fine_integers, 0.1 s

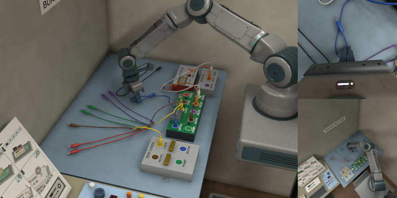R 605 -141 16, -18 -15 -97, -63 78 0, 2. Base. Camera 215 1172 1008, 21 -78 -58, -96 -26 1
60547,-14135,1560,9705,-27485,1196,206,0,0,0

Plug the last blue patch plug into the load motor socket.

60551,-13842,1640,7933,-27737,1038,0,2,0,-2
